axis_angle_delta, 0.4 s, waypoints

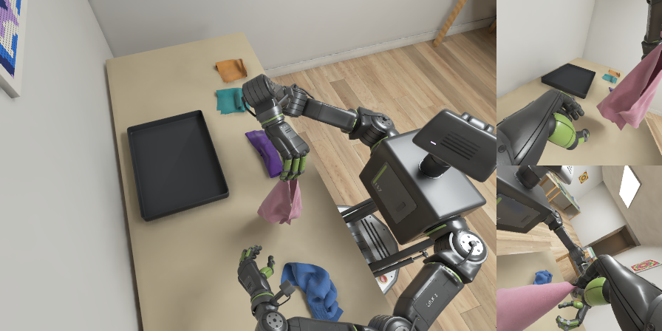R 439 -76 1166, 14 40 -91, -51 81 28, 0, tips 12 39 125, 20 49 125, 4 50 125, -13 47 122, -27 49 110. L 549 51 967, -58 -51 -64, -61 79 -8, 26, tips 15 -26 125, 21 -67 125, 4 -67 125, -12 -68 121, -28 -70 110. Base. Camera 669 256 1835, -17 -49 -85, -95 32 0

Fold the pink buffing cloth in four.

right position: 0.0 -0.1 0.0; gripper: 0.0; thumb: 0.5 2.0 -0.7; index: -0.1 -1.1 -0.4; middle: 0.1 -0.4 -0.2; ring: 0.0 0.0 0.0; little: 0.0 0.1 0.0
left position: -1.6 -3.2 -0.2; rotation: 0.14 -0.21 -0.97 8.6; gripper: 2.7; thumb: 0.0 0.0 0.0; index: 0.0 0.0 0.0; middle: 0.0 0.0 0.0; ring: 0.0 -0.1 0.0; little: 0.0 -0.1 0.0
base: 0.0 0.0 0.0
